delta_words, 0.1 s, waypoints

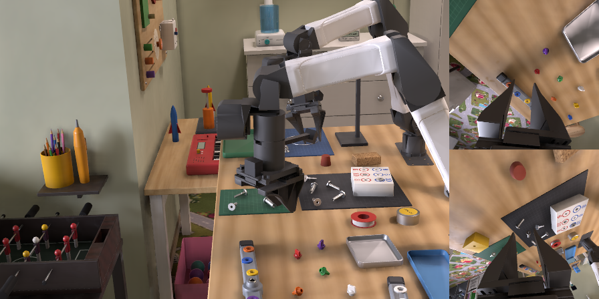R 201 480 1492, 10 93 -35, 95 -19 -25, 36. L 93 477 1079, -3 100 2, 64 4 -77, 36. Camera 580, -2 32 95, 100 5 0

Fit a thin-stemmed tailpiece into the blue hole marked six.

R right 4 down 3 near 20 tipnear 2 ccw 8 tipleft 1 L tipaway 0 close 1
